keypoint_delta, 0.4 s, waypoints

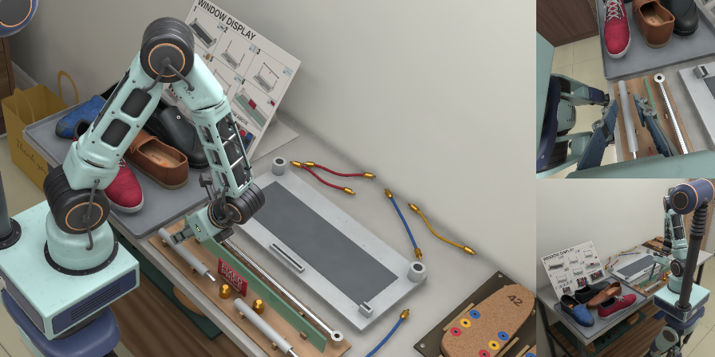R -60 1292 1180, -42 81 42, 70 -1 71, 36. Base. Camera 1380, 7 68 73, 100 -10 0

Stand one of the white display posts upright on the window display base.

R496539493501499503503500501 B500500500
